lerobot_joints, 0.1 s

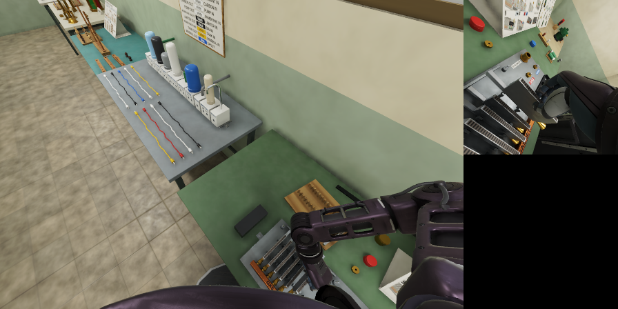R joints 63 49 -127 122 73 -80 -146, 166 -229 147, -16 11 -98, -71 -70 3, 5, tips 14 33 103, 18 50 104, 4 50 103, -9 34 55, -18 32 50. Torso joints 903. Base. Camera 124 1 795, 59 4 -80, 6 -100 0
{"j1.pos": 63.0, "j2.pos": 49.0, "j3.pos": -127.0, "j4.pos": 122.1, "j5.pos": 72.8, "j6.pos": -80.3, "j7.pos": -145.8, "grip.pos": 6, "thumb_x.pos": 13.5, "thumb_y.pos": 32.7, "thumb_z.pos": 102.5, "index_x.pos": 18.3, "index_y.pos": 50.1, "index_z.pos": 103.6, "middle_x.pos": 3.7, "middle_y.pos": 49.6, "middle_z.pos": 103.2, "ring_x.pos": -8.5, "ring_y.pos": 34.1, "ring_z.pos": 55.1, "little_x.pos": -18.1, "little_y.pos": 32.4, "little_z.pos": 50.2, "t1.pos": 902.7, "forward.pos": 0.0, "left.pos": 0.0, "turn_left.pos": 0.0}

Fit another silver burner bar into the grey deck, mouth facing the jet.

{"j1.pos": 63.2, "j2.pos": 44.5, "j3.pos": -132.8, "j4.pos": 117.5, "j5.pos": 71.7, "j6.pos": -76.5, "j7.pos": -147.8, "grip.pos": 0, "thumb_x.pos": 14.3, "thumb_y.pos": 43.1, "thumb_z.pos": 98.3, "index_x.pos": 18.3, "index_y.pos": 44.6, "index_z.pos": 101.7, "middle_x.pos": 3.7, "middle_y.pos": 45.4, "middle_z.pos": 101.6, "ring_x.pos": -8.6, "ring_y.pos": 34.2, "ring_z.pos": 55.0, "little_x.pos": -17.6, "little_y.pos": 32.3, "little_z.pos": 50.5, "t1.pos": 903.9, "forward.pos": 0.0, "left.pos": 0.0, "turn_left.pos": 0.0}
